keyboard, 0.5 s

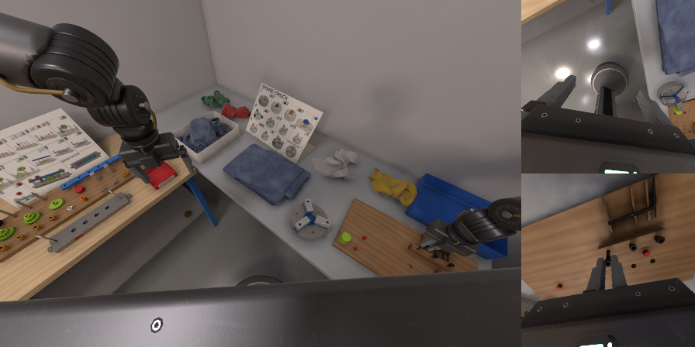R 615 671 171, 1 100 0, 75 -1 -66, 12. L -259 393 293, 0 100 0, 96 0 28, 110. Base. Camera 762, 0 80 60, 100 0 0

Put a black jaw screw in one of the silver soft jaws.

R> a33 r39 w24 q8 x12
